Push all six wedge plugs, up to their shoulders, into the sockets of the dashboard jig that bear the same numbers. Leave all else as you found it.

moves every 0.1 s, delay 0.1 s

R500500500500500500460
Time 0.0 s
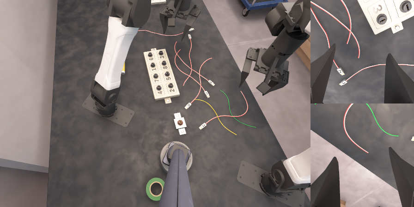C564 R581625324500600498410501543075 L519625385499600498410500543075

R497498501501497501460 L500500495500504501500
R493494503504493502463 L499499489500509502500
R485486505508485504500 L496498477501519504500
R476476508513476506500 L494496464501529506500
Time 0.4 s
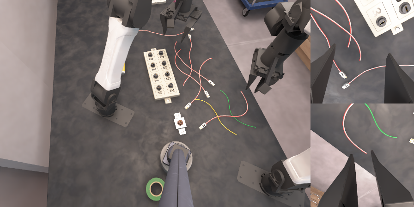C564 R581625324499600498408500539026 L519625383498600498412499547075

R468467509517470507500 L491494458502536507500
R465463508519467507500 L486494458502540508500
R464461505520466507500 L482495461502540509500
R465461502520467507500 L480497465502540509500
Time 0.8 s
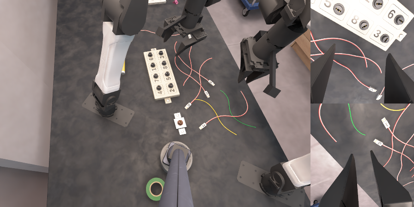C564 R568614326487598516401487497025 L515624366487599503447491585075

R470465501517472507500 L482498473502534507500
R477472501514480505500 L486498482501525505500
R485481501509488503500 L492498490501515503500
R492488500506494502500
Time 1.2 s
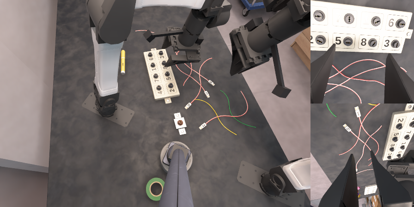C564 R558604326473593527409485462025 L509624356480597510486487598075

hold
hold
R498496502 L498499502
R498502506502497500500 L494498507501497499500
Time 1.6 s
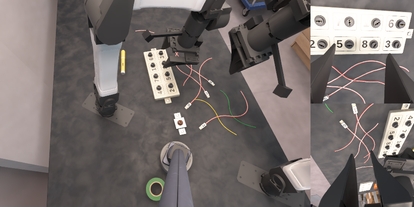C564 R558602326472592528410485460025 L508624356479597511489487598075

R498512511502494499500 L488496513502493499500
R499529519502490498500 L478493524502486498500
R500546525501486496500 L471491531502481497500
R502558527500484494500 L472492527502482497500
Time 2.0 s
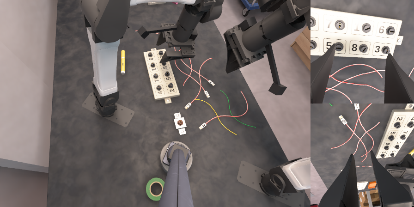C564 R557608331471591529414488451025 L502623362479597509477486596075

R504561525500484494500 L479492518502487497500
R506562521501484495500 L488493510
R507560516500485496500
R507550510499487496500
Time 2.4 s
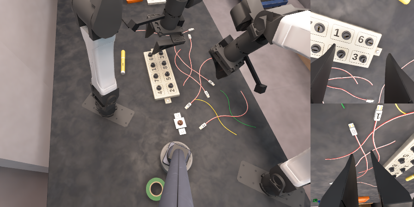C564 R559631341473593525425496434025 L495622369480598508462485591075

R506537505499491497500
R504522501499495499500
L500496500501499498500
hold
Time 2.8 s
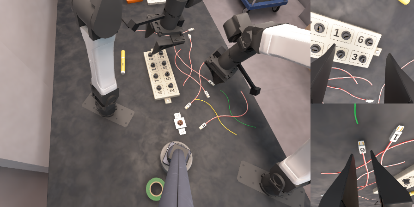C564 R560641343474594523432499426025 L495622369479598508462485591075

L501497499
R500507499
R499512500499504500500
R497517501499508499500
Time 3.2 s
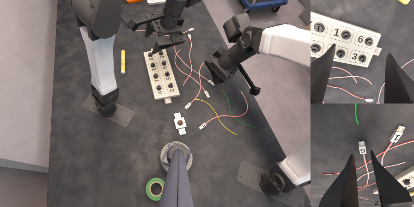C564 R560642344473594522432499426025 L495621369480598508462485591075

R498519500498508499500
R498517499
R499515498
R499513498
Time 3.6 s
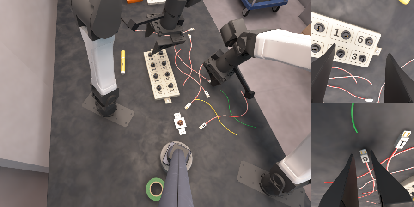C564 R560646344476594524427498432025 L495621369480598508462485591075

R500513498
R500512498498500499500
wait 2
R498502500499500499500
R496495501500500500500
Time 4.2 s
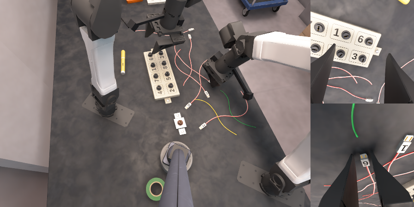C564 R559649344476594524427498432024 L495621369480598508462485591075

R496494502
R498497502
R498502502
R499507501500500500500
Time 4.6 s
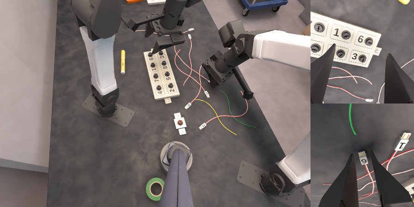C564 R559647344476594523427498432025 L495621369480598508462485591075

R499511500499500500500
R500514496497500499500
R501513495
hold
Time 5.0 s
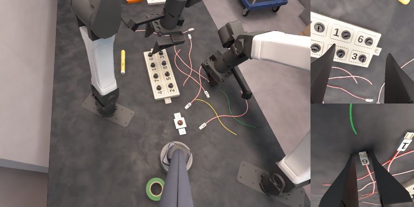C564 R559649345475594524427498432025 L495621369480598508462485591075

hold
R500511495497500499476 L503499497501495496460
L507500493502490492460
L513501488503483486460
L518501485504477481471
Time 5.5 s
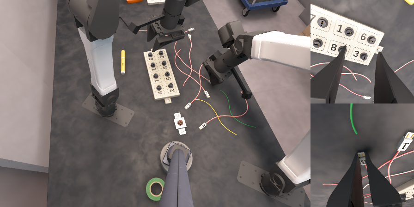C564 R559649345476594525427499432010 L497622367486599508453486587036

R501509495 L523500483503473477500
R501505496 L526498482501471475500
R500496497498500500500 L528495481498471474500
R498486499 L529491482496471474500
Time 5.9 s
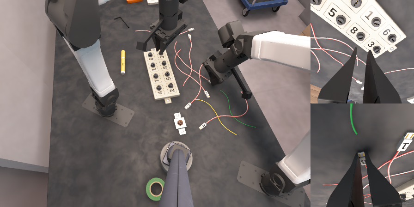C564 R559648345476594524427498432010 L506621361513599511424503565017

R493476504501499504500 L530487483494472473500
R487469510503499509500 L529483483492473473500
R475469515505497518500 L527480483489475473500
R465469520506495527500 L526478485487477473500
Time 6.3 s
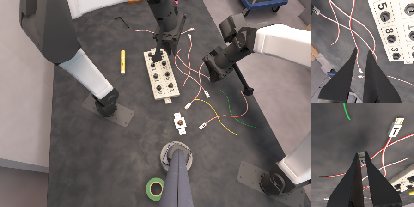C564 R556642346469592523428493431010 L518616354542590512413537531017

R460467524507492533500 L522481492488482477500
R459462526508490536500 L518486500490487482500
R464461524508489535500 L513494512494493489500
R471465519507488532500 L510501521497497495500
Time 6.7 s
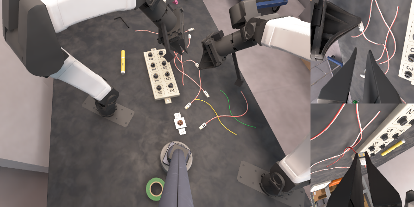C564 R543631353435572524441473424010 L526610351562578512422562507017

R481474513505490524500 L507505521
R489482509503492516500 L506503517500499499500
R495490505502496509500 L505498511501500498500
R498495504
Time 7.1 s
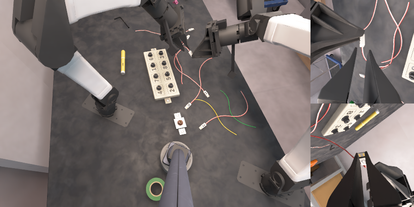C564 R534620357412545518464463415010 L528612358564576512423564502017

hold
hold
L505502502500499496500
L508507500500498494500
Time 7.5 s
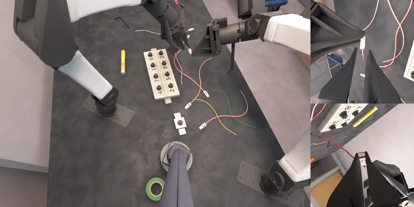C564 R533619358411542517466463414010 L529611359565575512424565502017

L508512499499497494500
L507512499498498496500
L507510499
L507508500
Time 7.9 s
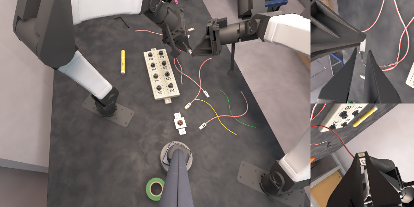C564 R533619358411542517466463414010 L532615360569571514428570499017

L504508499
hold
hold
hold
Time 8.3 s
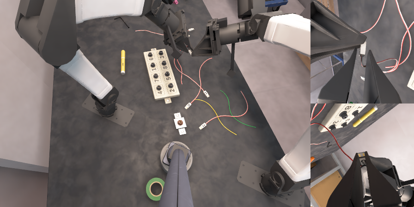C564 R533619358411542517466463414010 L533616360569571514429570500017

L502503498498500499483
hold
hold
L501503498499501500500
L501503498
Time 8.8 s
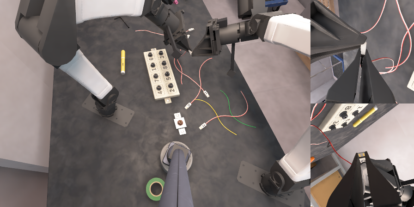C564 R533619358411542517466463414010 L533616360570571514429570499006

hold
hold
R500500501499499501514
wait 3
R502501500
R506501499
